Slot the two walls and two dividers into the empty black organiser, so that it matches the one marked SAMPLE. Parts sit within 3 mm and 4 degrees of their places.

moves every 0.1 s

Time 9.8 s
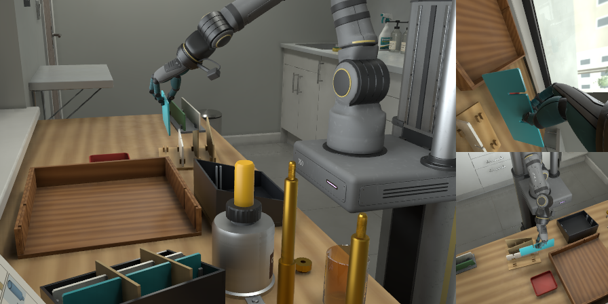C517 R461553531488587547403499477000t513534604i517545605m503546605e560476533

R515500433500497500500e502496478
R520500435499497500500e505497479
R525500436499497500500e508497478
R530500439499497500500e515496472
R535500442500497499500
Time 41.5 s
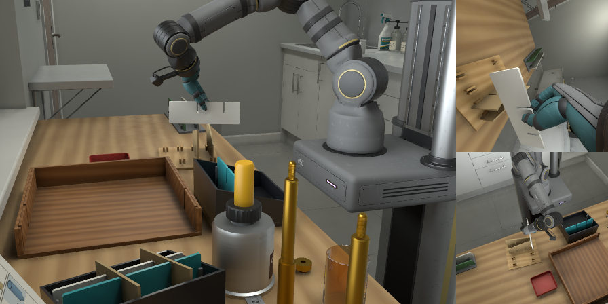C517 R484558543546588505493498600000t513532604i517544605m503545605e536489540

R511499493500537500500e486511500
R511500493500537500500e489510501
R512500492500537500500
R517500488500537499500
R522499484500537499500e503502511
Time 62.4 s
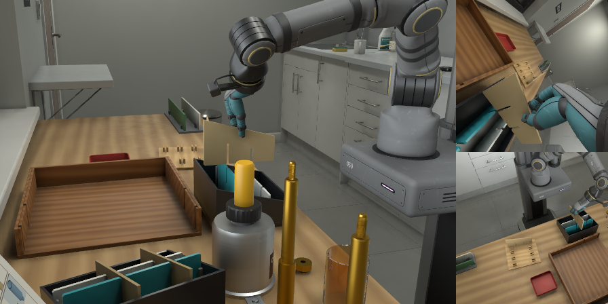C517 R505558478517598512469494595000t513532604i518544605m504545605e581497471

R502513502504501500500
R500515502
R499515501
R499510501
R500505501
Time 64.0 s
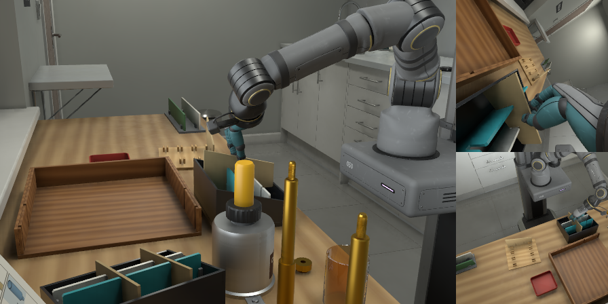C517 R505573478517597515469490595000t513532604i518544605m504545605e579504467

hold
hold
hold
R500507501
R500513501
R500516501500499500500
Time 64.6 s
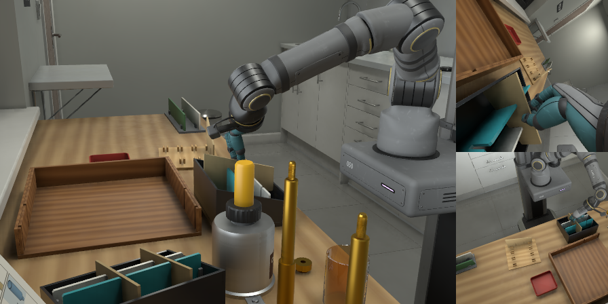C517 R505575478517597516469490595000t513532604i518544605m504545605e578505466

R500513501
R500508501
hold
hold
hold
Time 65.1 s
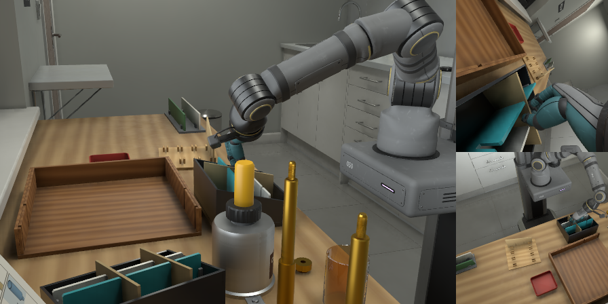C517 R505579478517597516468490594000t513532604i518544605m504545605e578506466

hold
R499500501t501505499i499496499m500498499
Rt500499500i500499500m500499500
Ri500501500m500501500
R500500501t500499500i500502500m500502500
Rt500499500i500503500m500503500
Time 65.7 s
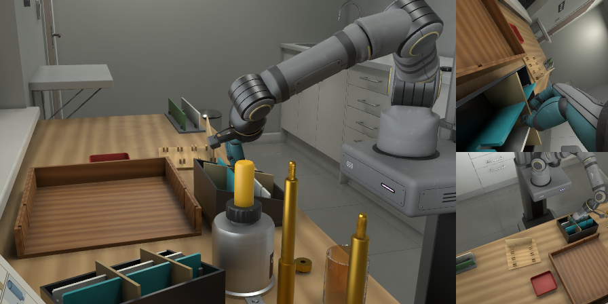C517 R505579478517597516468490594003t513530604i518546606m504546605e578506466

Rt500498500i500503500m500503500
Rt500493500i500508500m500508500
Rt500495500
hold
hold
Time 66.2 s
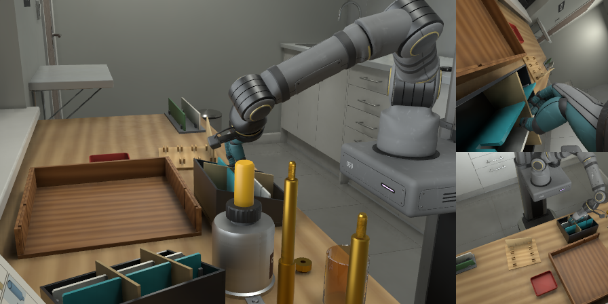C517 R505579478517597516468490594017t513525604i518554606m504554605e578506466

hold
hold
R500494500
R500483500
R497470505500499500500
R491459514500496500500
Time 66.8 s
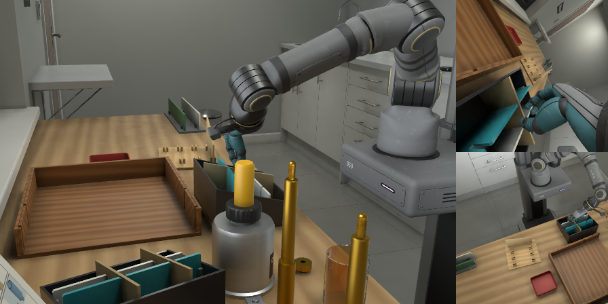C517 R504573478517597516468490594017t513525604i518554606m504554605e579504467

R483460528500488500500
R474471543499479499500
R468485554499471499500
R465494560499467499500
R466498562499465499500
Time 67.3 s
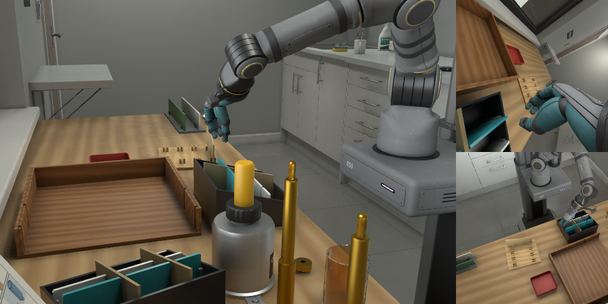C517 R493564496512597519439492579017t513525604i518554606m504554605e579494475

R469499564499464499500
R474500566499464499500
R480500569498464499500
R487500567498465499500
R494500561498469499500
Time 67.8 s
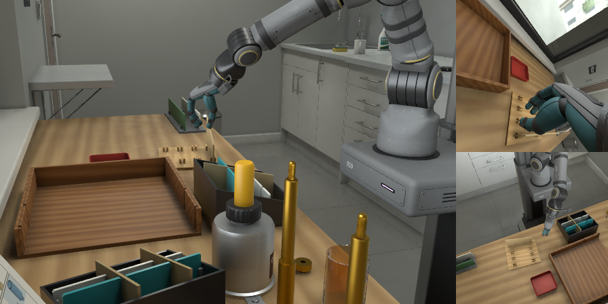C517 R484564523505598521409496540017t513525604i518554606m504554605e576484493

R499500553499473500500
R502499546499477500500
R503498540499479501500
R503498535499482500500
R503498531500484500500
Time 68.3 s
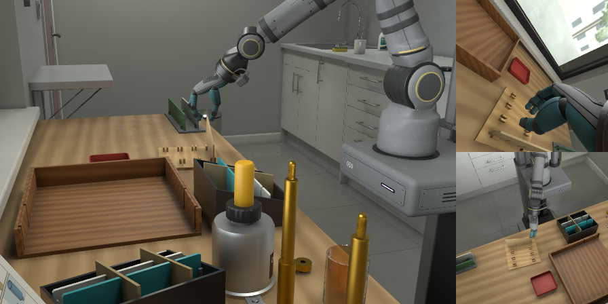C517 R485564540499598520401497510017t513525604i518554606m504554605e577479513

R503499529500486500500
R503501529500486500500
R504503531499485500500
R505506533499485499500
R504507535499485499500
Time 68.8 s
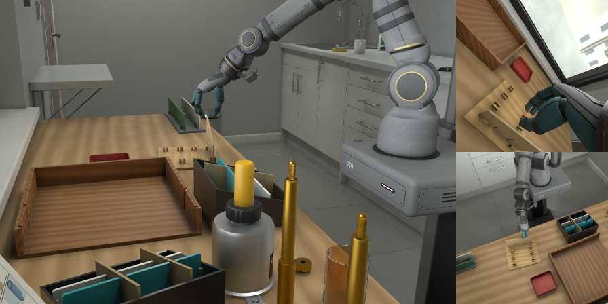C517 R486565551496598520400497492017t513525604i518554606m504554605e578479528

R504511531499487500500
R502515524
R502516515
R501512508
hold
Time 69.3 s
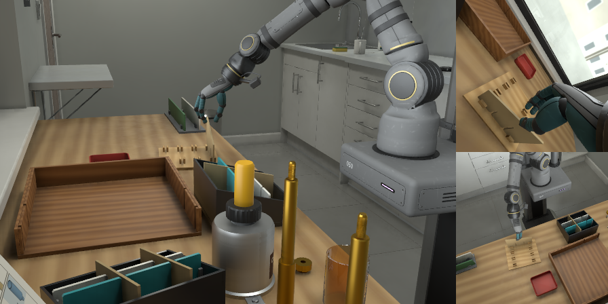C517 R487571560494598518402497481017t513525604i518554606m504554605e578483539

hold
hold
hold
R499500500
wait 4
R500500500
hold
R500501499
hold
hold
hold
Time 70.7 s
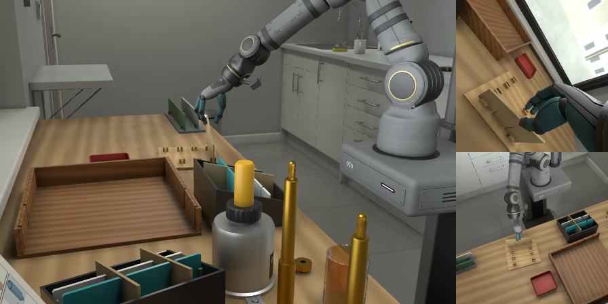C517 R487571561493598518402497481017t513525604i518554606m504554605e577483539

R500506499
R500512499500499500500
R500517499
R500519500
R500519500
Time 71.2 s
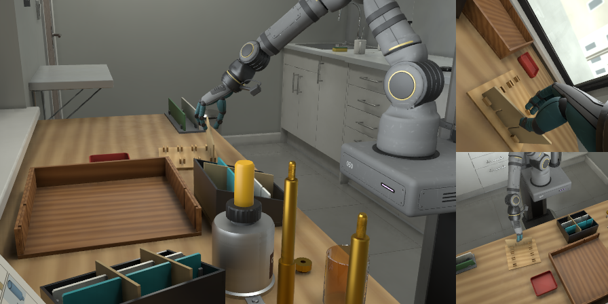C517 R487576560493598518402497480017t513525604i518554606m504554605e576484542

R500517500
R500512500
hold
hold
hold
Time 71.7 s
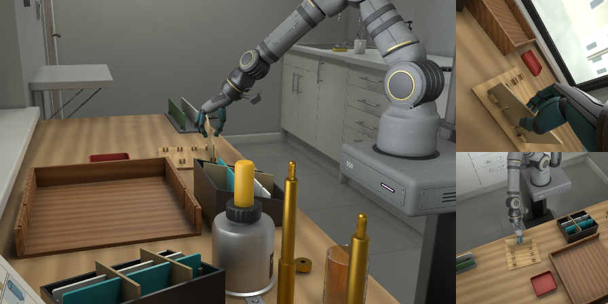C517 R487580560493598518402497480017t513525604i518554606m504554605e575486544

hold
Rt500505500i500494500m500495500
hold
Rt500505500i500493500m500495500
Rt500505500i499493500m500494500
Rt499504500i499493500m500495500
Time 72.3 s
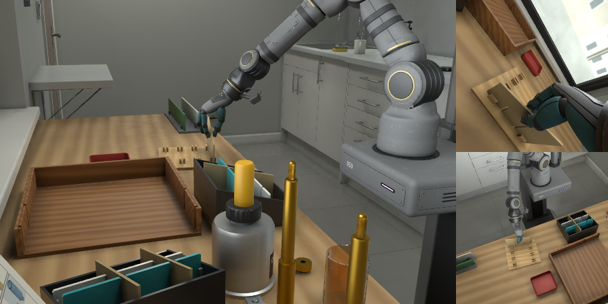C517 R487581560493598518402497480004t513531605i518547607m504547606e575486544

Rt499505500m500494500
Rt500502499i500495498m500499499
Rt501507497i500495498m500499498
Rt501511495i500493497m500499498
Rt501514495m500498499
hold
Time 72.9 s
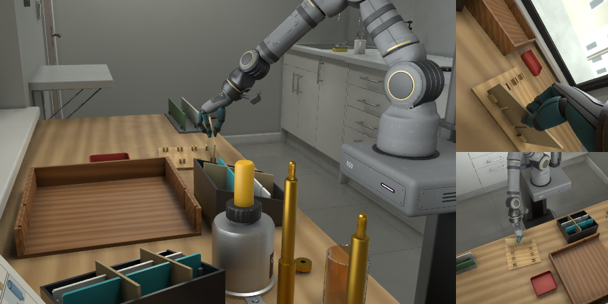C517 R487581560493598518402497480000t513531604i518542605m504543604e575486544

Rt501512496
R499498499
R499488499
R499475499
R500459498501500499500
R501447496
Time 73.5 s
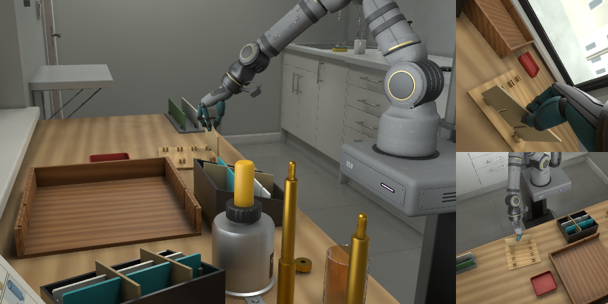C517 R487576560493598518402497480000t513531604i518542605m503544604e577484541

R502441487500498499500
R505442476500495500500
R509453461500485500500
R512465447500475500500
R514480438500467500500t503512496i499496498m500497498
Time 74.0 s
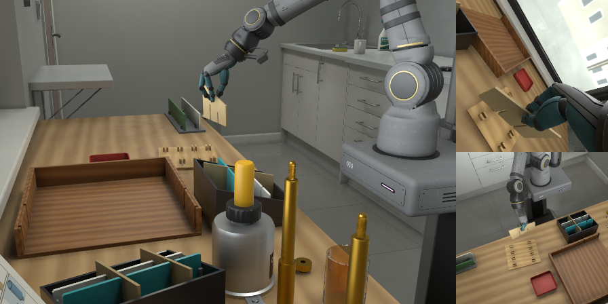C517 R489553549491598518405498468000t512531604i518541605m503545605e586477529

R515490432499463500500
R516497430499462500500
R516500430499462499500
R516501430499462499500
R516501430499461499500
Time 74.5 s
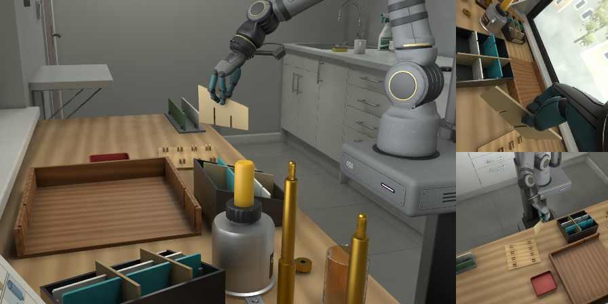C517 R496551521484598511434498425000t513531604i518542605m503544604e589475524

R516500429499461500500
R515500430499461500500
R515500430499462500500
R515501430499462500500
R516500430499462500500
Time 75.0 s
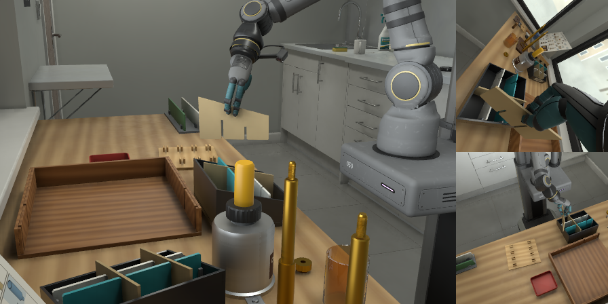C517 R502551492481598501482498402000t513531604i518542605m503544604e585476524

R516501431500462500500
R515504433500465500500
R513509438500469499500
R510514453499478499500
R507517470
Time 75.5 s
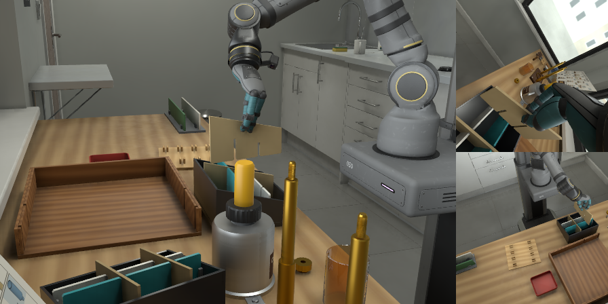C517 R508553465483598493529498404000t513531604i518542605m503544604e572481524

R503514485t503512496i499497499m501496498
R502509493
hold
R500501500
hold
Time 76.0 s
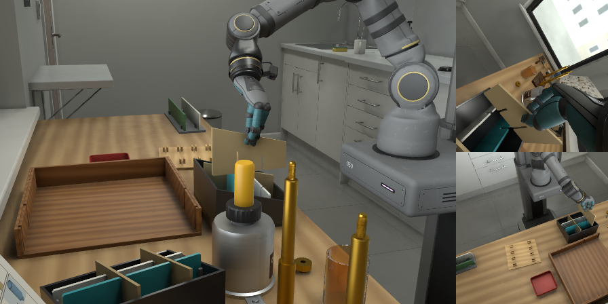C517 R509557461484598491533497406000t513531604i517543606m504544604e569483524

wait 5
R499499501
hold
hold
hold
R501504500500502501500
R503508499500504501500
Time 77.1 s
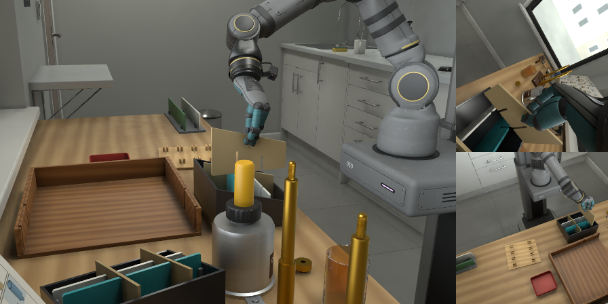C517 R509558461483598491532497405000t513531604i517543606m504544604e570483524

R503512499
R502513500500503500500
R500514500
R500513501
R499509500
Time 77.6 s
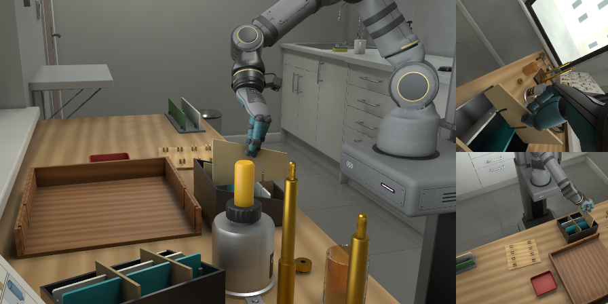C517 R510563461483598492529497404000t513531604i517543606m504544604e569483524

hold
hold
hold
R499507501
R498514501
R498519500
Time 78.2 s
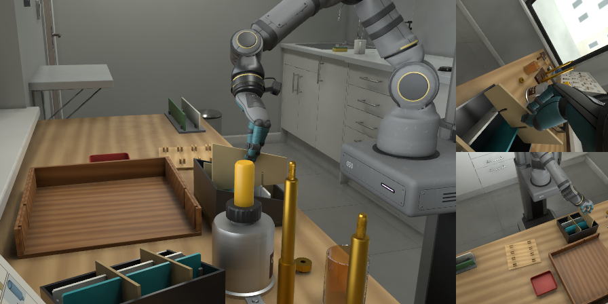C517 R509566461482598492529497404000t513531604i517543606m504544604e567484524

R499520500
R500519500
R500517501
R499512500
hold
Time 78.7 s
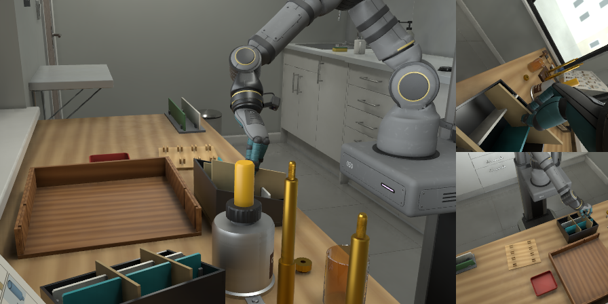C517 R509573461483598492529497404000t513531604i517543606m504544604e563487525

hold
hold
hold
R499507501501499500500
R499513501t502513495i500495498
R499516501
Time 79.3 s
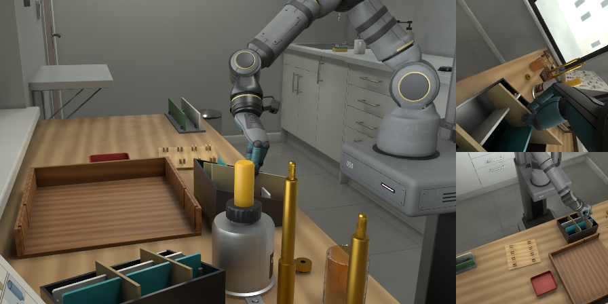C517 R509576461483598492529498404000t514531604i517543606m504544604e562488525

R499514501501500500500
R500509500t501512496
hold
hold
hold
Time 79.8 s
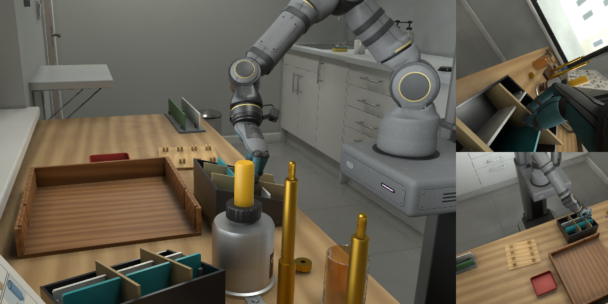C517 R509579461483598493529499404000t513531604i518543606m504544604e560490525

hold
R499500501t501506498i500498499m500498499
Rt500501500i500501500m500500501
Rt500499500m500501500
Rt500499500i500502501m500502500
Rt500498500i500503501m500503500
Rt500497500i500504501m500503500
Rt500492500i500514500m500509501
Ri500514499
